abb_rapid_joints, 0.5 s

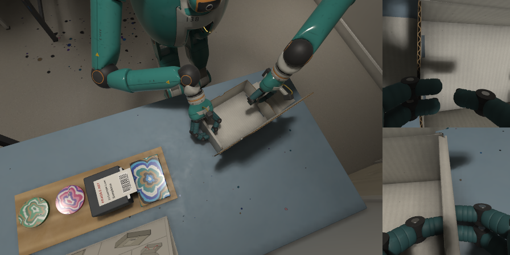R joints 34 36 -36 116 11 -81 140, 513 -160 25, 69 3 -72, 6 -100 1, 4, tips 0 -8 128, 12 13 131, -12 13 130. L joints 91 45 -86 93 -86 63 -21, 482 50 65, 3 -23 -97, 7 -97 23, 12, tips 0 16 129, 12 -12 129, -12 -13 129. Torso joints 479. Base. Camera 671 -354 742, -28 20 -94, 47 88 4
T_ROB_R: MoveAbsJ [33.7,36.1,-36.4,116.4,11.3,-80.9,140.4], vmax, fine, tool0;
T_ROB_R: g_MoveTo 4.0;
T_ROB_R: Set_thumb [0.0,-8.2,128.1];
T_ROB_R: Set_index [11.5,12.7,130.6];
T_ROB_R: Set_middle [-11.5,13.1,130.4];
T_ROB_L: MoveAbsJ [90.9,45.3,-85.6,92.7,-85.7,62.9,-21.0], vmax, fine, tool0;
T_ROB_L: g_MoveTo 11.9;
T_ROB_L: Set_thumb [0.0,16.2,129.0];
T_ROB_L: Set_index [11.5,-12.2,128.6];
T_ROB_L: Set_middle [-11.5,-13.4,129.0];
Set_torso [479.2];
Set_base [0.0,0.0,0.0];

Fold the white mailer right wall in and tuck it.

T_ROB_R: MoveAbsJ [33.3,36.3,-36.4,116.8,10.3,-79.9,140.7], vmax, fine, tool0;
T_ROB_R: g_MoveTo 0.0;
T_ROB_R: Set_thumb [0.0,3.3,120.0];
T_ROB_R: Set_index [11.5,2.4,125.4];
T_ROB_R: Set_middle [-11.5,0.5,123.5];
T_ROB_L: MoveAbsJ [89.5,47.8,-85.7,94.5,-86.1,61.8,-22.3], vmax, fine, tool0;
T_ROB_L: g_MoveTo 19.2;
T_ROB_L: Set_thumb [0.0,16.1,128.5];
T_ROB_L: Set_index [11.5,-19.9,133.9];
T_ROB_L: Set_middle [-11.5,-19.4,133.0];
Set_torso [478.2];
